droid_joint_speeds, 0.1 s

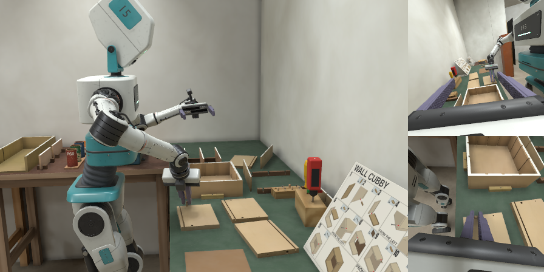R joints 68 82 -102 126 -87 36 -46, 329 -207 39, 13 56 -82, 98 -21 0, 12. L joints 12 51 5 96 -44 86 -74, 416 236 299, 7 -99 -7, -99 -7 -8, 128. Torso joints 387. Base. Camera 272 -1668 577, 9 98 -20, 100 -9 -2

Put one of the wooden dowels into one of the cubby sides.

[0.06, 0.02, 0.06, 0.04, 0.04, 0.10, 0.05, 0.84, 0.00, 0.00, 0.00, -0.01, 0.00, 0.00, 0.00, 0.00, 0.001, 0.000, 0.000, 0.00]
